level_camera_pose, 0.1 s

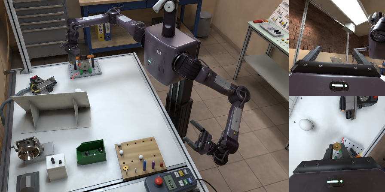R -483 1091 1625, -15 99 -6, -76 -8 64, 26. L 247 963 874, -76 -57 31, 38 0 93, 110. Base. Camera 1282, 2 65 76, 100 -3 0
R379773656485599494424492564026 L562741468424443531538500593110 B500500500

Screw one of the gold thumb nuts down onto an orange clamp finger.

R376773672484599499425489565020
